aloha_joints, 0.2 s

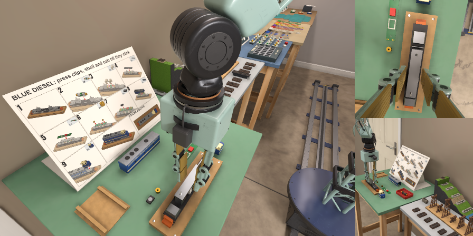R joints 40 59 76 0 45 -40, 755 -610 76, 0 0 -100, 0 100 0, 36. Torso joints 248. Camera 1024 -483 505, -66 -42 -62, -54 84 1
[0.700, 1.030, 1.319, 0.004, 0.792, -0.703, 0.21, 0.248]

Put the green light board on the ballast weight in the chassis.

[0.701, 1.011, 1.323, 0.004, 0.806, -0.704, 0.21, 0.248]
